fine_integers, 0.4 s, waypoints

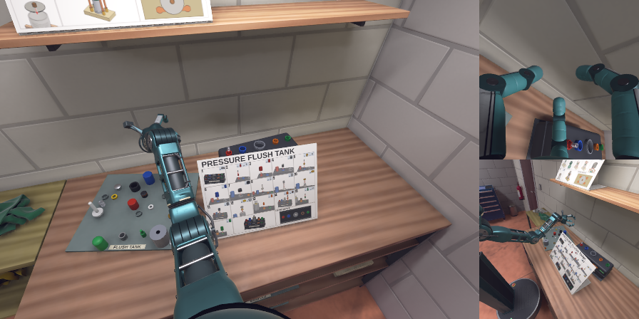R 755 273 273, 93 2 -37, 19 -89 42, 50, tips 0 -33 153, 29 17 153, -29 17 153. Base. Camera 112 0 751, 71 0 -70, 0 -100 0
75506,27251,27257,23428,5844,16017,4963,0,-3264,15271,2878,1662,15274,-2899,1674,15292,0,0,0

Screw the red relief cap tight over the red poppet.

70421,31723,19343,29383,1286,13061,4976,0,-3265,15261,2872,1692,15269,-2898,1692,15287,-4,0,1
